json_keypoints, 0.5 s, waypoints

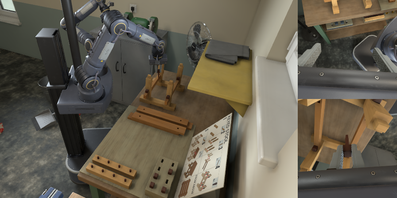R 485 -7 238, 14 22 -97, -99 8 -12, 17. L 190 383 376, 43 -44 -79, -71 -71 0, 110. Base. Camera 265 -1164 928, 11 77 -62, 99 -10 5
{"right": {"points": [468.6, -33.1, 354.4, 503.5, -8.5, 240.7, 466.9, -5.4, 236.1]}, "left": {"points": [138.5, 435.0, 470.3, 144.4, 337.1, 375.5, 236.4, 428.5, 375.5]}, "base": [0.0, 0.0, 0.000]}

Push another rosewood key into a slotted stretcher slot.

{"right": {"points": [488.0, 84.8, 304.1, 511.1, 107.4, 188.1, 493.4, 116.7, 188.1]}, "left": {"points": [138.7, 435.5, 470.1, 144.5, 337.5, 375.4, 236.6, 428.9, 375.3]}}
